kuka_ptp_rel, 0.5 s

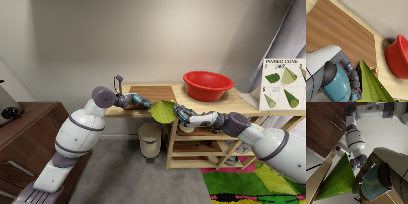R joints 60 63 -35 121 -20 31 -3, 670 -122 82, 79 60 13, -61 79 5, 0, tips 21 51 152, 25 65 154, 9 56 78. L joints 68 27 -21 117 62 -76 88, 720 2 58, -12 -93 -34, -89 -5 45, 0, tips 24 -50 132, 28 -67 135, 9 -56 79. Torso joints 277. Base. Head 0 36. Camera 266 0 402, 81 0 -58, 0 -100 0

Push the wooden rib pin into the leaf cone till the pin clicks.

R: PTP_REL {A1 20.68, A2 2.72, A3 -12.01, A4 -2.91, A5 -16.19, A6 11.43, A7 16.37}
L: PTP_REL {A1 -4.10, A2 -5.15, A3 2.80, A4 -1.75, A5 3.29, A6 7.92, A7 -0.50}
